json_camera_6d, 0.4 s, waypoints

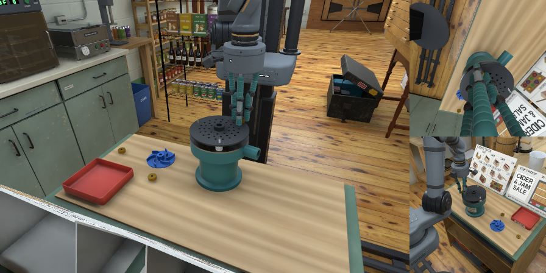R 99 -53 694, 2 85 53, 71 36 -61, 24. Base. Camera 1334, -2 -85 -52
{"arm": {"position": [0.099, -0.053, 0.694], "rotation": [0.708, -0.384, 0.592, 0.706, 0.360, -0.610], "gripper": 0.024}, "base": [0.000, 0.000, 0.000]}

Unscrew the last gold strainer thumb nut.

{"arm": {"position": [0.099, -0.057, 0.693], "rotation": [0.357, -0.498, 0.791, 0.934, 0.171, -0.314], "gripper": 0.015}, "base": [0.000, 0.000, 0.000]}
